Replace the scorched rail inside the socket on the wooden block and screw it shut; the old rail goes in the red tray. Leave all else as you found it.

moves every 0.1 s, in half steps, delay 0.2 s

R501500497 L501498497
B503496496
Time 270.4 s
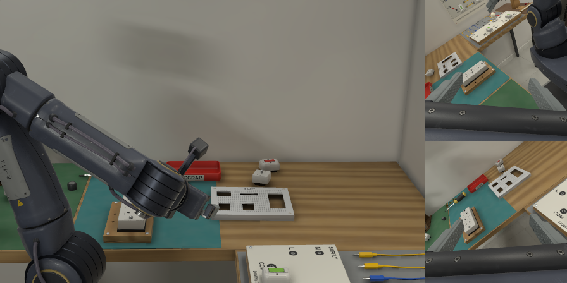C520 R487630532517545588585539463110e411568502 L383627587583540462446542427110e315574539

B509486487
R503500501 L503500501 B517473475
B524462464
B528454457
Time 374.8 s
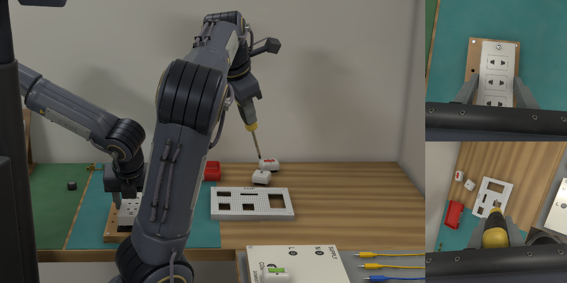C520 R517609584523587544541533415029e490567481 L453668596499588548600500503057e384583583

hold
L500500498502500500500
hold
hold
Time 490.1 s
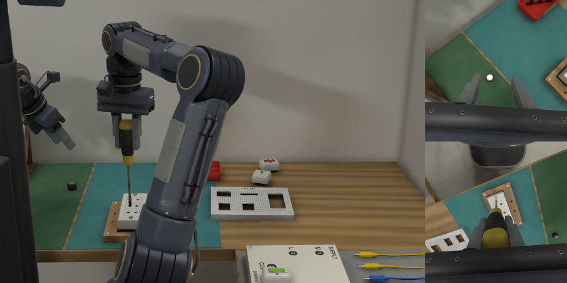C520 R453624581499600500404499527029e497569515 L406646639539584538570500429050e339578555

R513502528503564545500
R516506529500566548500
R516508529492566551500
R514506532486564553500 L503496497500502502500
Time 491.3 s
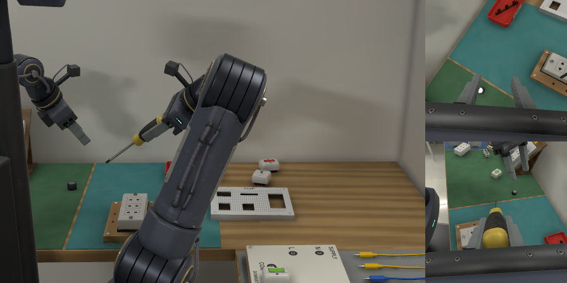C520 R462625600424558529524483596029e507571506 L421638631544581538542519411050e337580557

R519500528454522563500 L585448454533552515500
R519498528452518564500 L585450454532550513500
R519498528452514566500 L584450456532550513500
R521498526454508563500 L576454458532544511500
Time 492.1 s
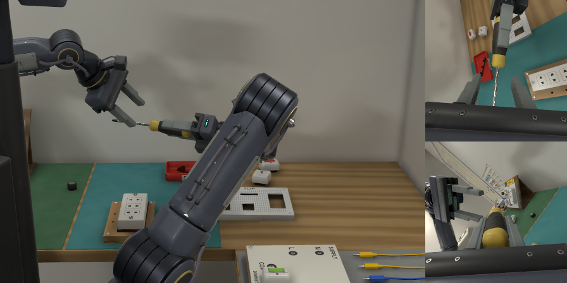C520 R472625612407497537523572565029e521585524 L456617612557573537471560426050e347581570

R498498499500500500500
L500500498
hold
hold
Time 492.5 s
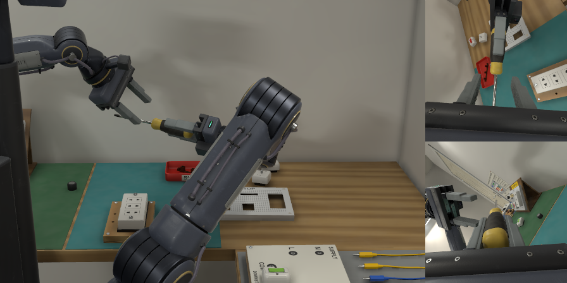C520 R472625613407491537517577561029e523587526 L459615611558573536466563430050e349582572

hold
R498498499 L496500499
R496498499
hold
hold
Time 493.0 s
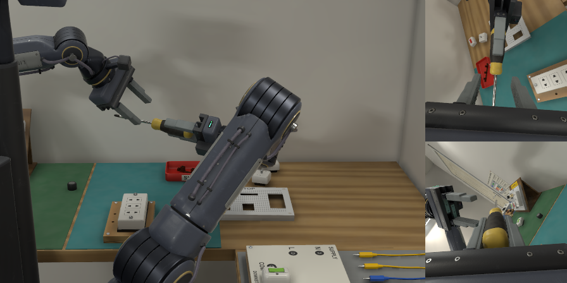C520 R472625613407492537517577561029e523587526 L459616611558573536466563430050e349582571

hold
L502504501
L510512506
L517522512
L522530515
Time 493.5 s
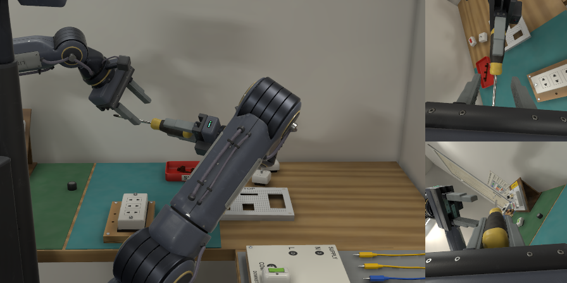C520 R472625613407492537517577561029e523587526 L459616611558573536466563430050e349582572

L525532516
L522528513
L515518509500500498500
R499498496 L509510504
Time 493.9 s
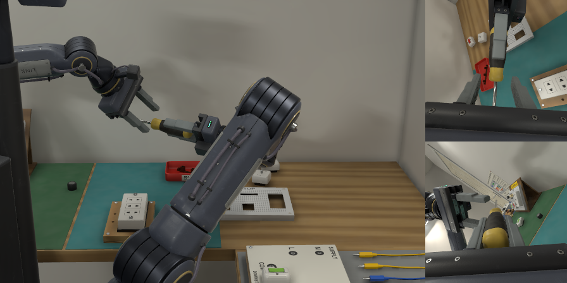C520 R472625613407492537517577561029e523587526 L464622615558573536466562430050e353584577

L502504501
hold
hold
L500498498500500500460
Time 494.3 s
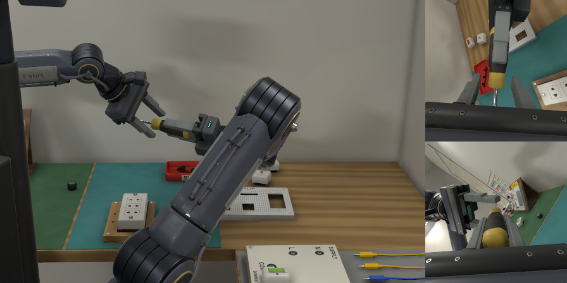C520 R472625613407492537517577561029e523586526 L466626616559572536466562430050e355585580

L500498498500500500460
L500500498500500500460
hold
L498498499500500500465
hold
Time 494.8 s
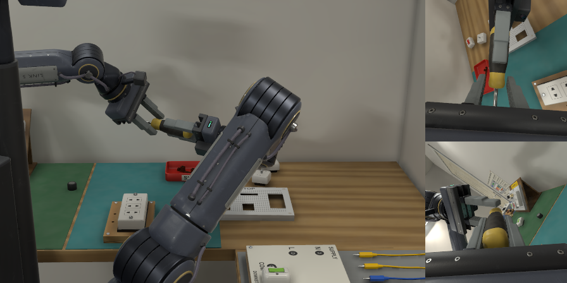C520 R472625613407492537517577561029e523586526 L466626616559572536466562429028e355585580

R500498498500500500533
hold
R500500498
hold
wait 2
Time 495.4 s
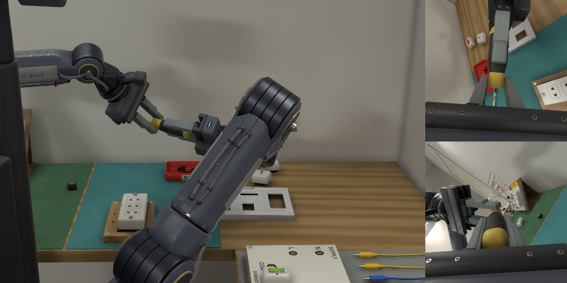C520 R472625613408491537517577561034e523586526 L466626616559572536466562429026e355585580

hold
hold
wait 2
R509498494
R522500488
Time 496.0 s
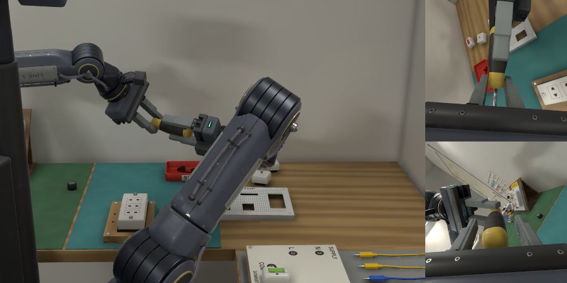C520 R472625613408491537517578561062e523586526 L466626616559572536466562429026e355585580

R545504481
R562504476
R569504472
R565504473 L498500500
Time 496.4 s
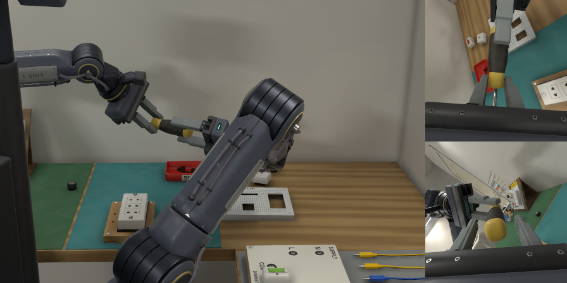C520 R479626610408491537517578561062e524587524 L466626616559572536466562429026e355585580

R550504479 L490508509496498499500
R530502486 L481518521489496499500
R511500493 L469530541483492496500
L460540553476488496500
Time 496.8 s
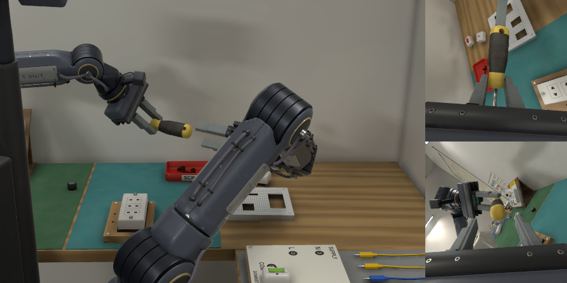C520 R492627605408491537517578561062e527588521 L465627618559573535467561427026e354586580

L452548564472484497500
L447552569468482498500
L446554571468482496500
L446554571468482498500
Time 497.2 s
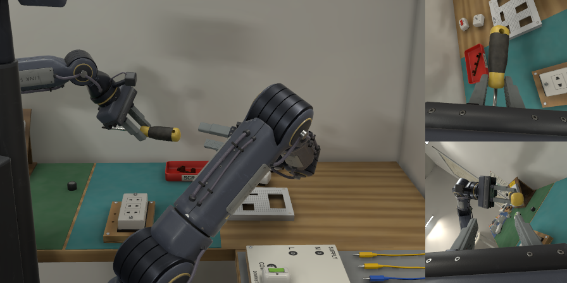C520 R493627605408491537517578561062e527588521 L456637631557578526476546414026e350593586

L446554571469482500500
L446554571469482500500
L449552568469482501500
L451556566472482503500
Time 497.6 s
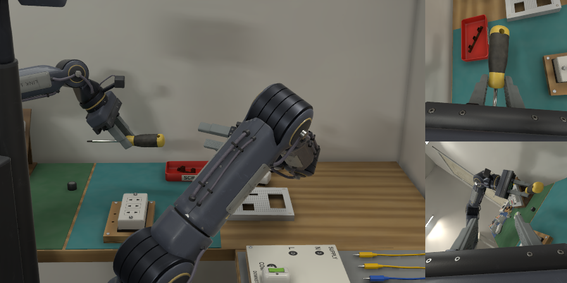C520 R493627605408491537517577561062e527588521 L445649647555582514489524403026e348604594

L465558556478484501500
L477562541482488502500
L492562525490492502500
L501560512496496501500
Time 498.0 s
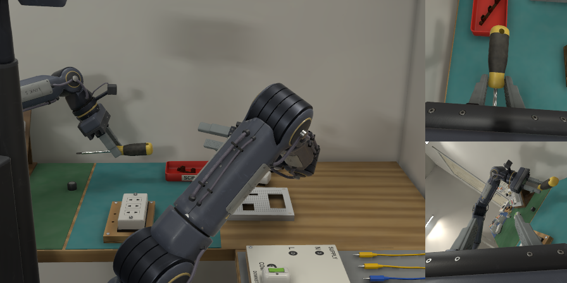C520 R493627605408491537517578561062e527588521 L436662661553585504501503400026e350615601

L505550503
L504538499
L501524498
L500514498500500500512
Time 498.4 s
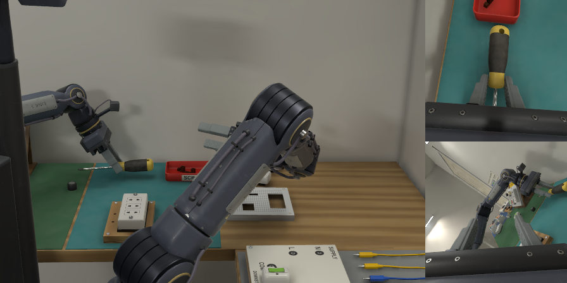C520 R493627605408491537517577561062e527588521 L437674664552585502504500400026e352622605

L500506498
hold
hold
hold
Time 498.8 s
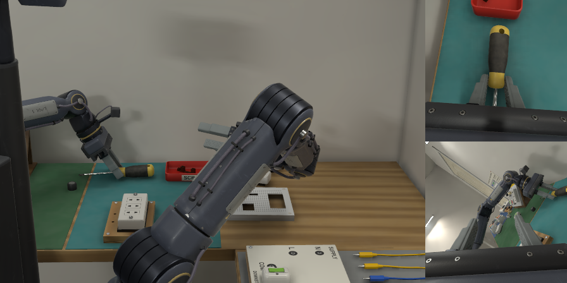C520 R493627605408491537517577561062e527588521 L437678664552585502504500400028e352624605

hold
hold
hold
L500488498
L500476498
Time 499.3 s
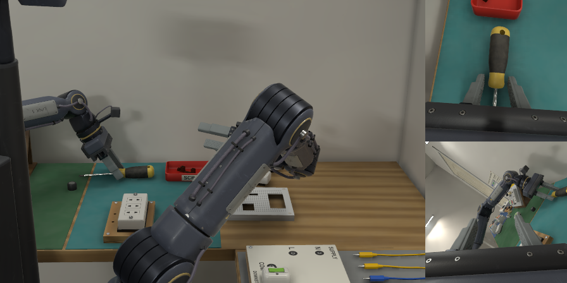C520 R493627605408491537517577561062e527588521 L437677664552585502504500400038e352624605

L500458494
L500440485
L500426469
L501420454
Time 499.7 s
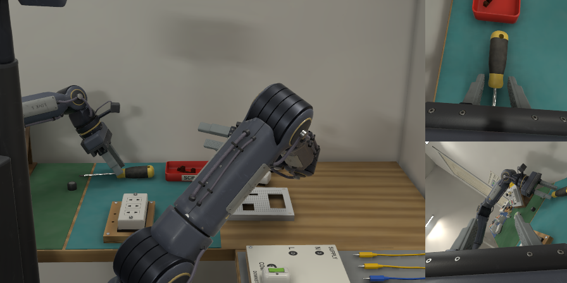C520 R493627605408491537517577561062e527588521 L437673663552585502504500400038e352622605

L502418442
L502418435
L502422435e488444462
L501434446
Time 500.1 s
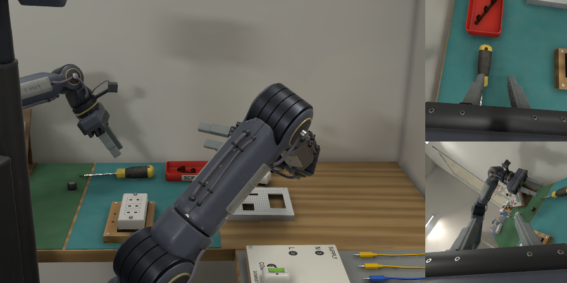C520 R493627605407491537517577561062e527588521 L437656654552585502504500400038e349612599

L502448458
L501468473
L500486485
hold
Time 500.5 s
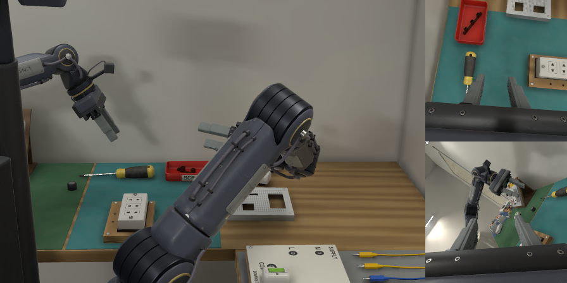C520 R493627605407491537517577561062e527588521 L437642643552585502504500400038e347601592

hold
hold
hold
hold
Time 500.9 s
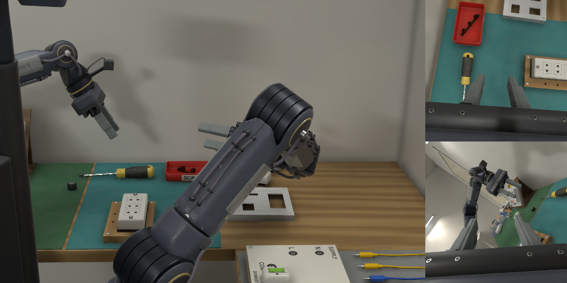C520 R493627605408491537517577561062e527588521 L437640641552585502504500400038e346600591

hold
hold
hold
hold
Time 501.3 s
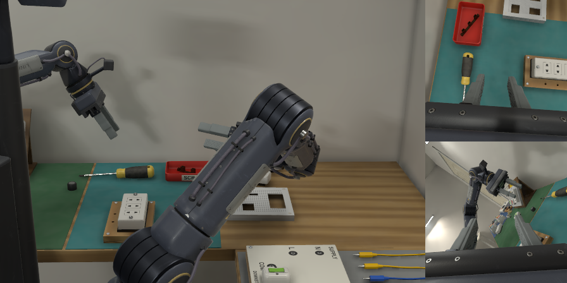C520 R493627605408491537517577561062e527588521 L437640641552585502504500400038e346600591

hold
